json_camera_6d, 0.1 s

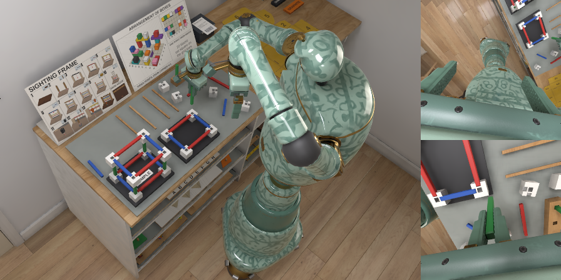R -77 -210 1862, -8 55 83, -73 -60 32, 11. L 66 -120 1217, -8 55 83, -5 -83 55, 110. Base. Camera 1612, 9 -55 -83
{"right": {"position": [-0.077, -0.210, 1.862], "rotation": [-0.675, 0.584, -0.450, -0.733, -0.600, 0.320], "gripper": 0.011}, "left": {"position": [0.066, -0.120, 1.217], "rotation": [-0.996, -0.005, -0.093, -0.047, -0.835, 0.549], "gripper": 0.110}, "base": [0.000, 0.000, 0.000]}

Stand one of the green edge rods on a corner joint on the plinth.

{"right": {"position": [-0.074, -0.182, 1.856], "rotation": [-0.671, 0.586, -0.454, -0.736, -0.597, 0.318], "gripper": 0.000}, "left": {"position": [0.066, -0.121, 1.217], "rotation": [-0.996, -0.005, -0.093, -0.047, -0.835, 0.548], "gripper": 0.110}, "base": [0.000, 0.000, 0.000]}
